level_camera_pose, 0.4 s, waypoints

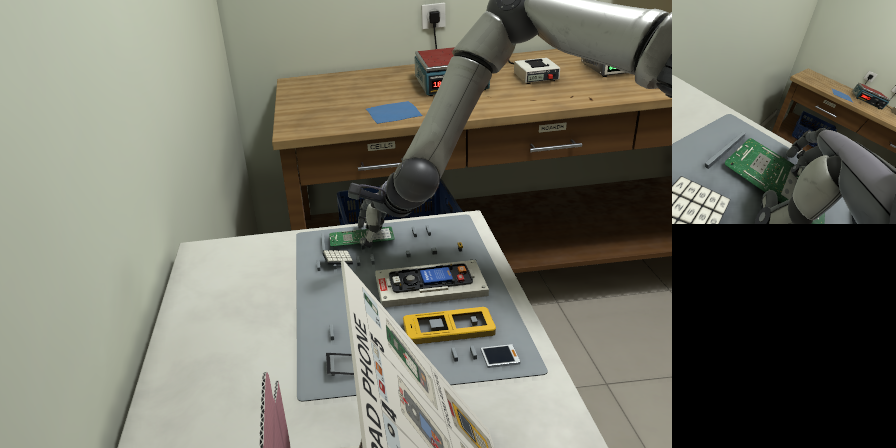R -9 588 967, -45 89 -3, -5 0 100, 31, tips 13 9 91, 13 70 91, 6 37 62, -8 34 55. Base. Camera 1418, -5 50 87, 100 9 0
R498647492455589497495500600031t500500500i500500500m500500500r500500500 B500500500

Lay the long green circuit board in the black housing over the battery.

R498647492455589498495500600025t500505499i500494500r500500499
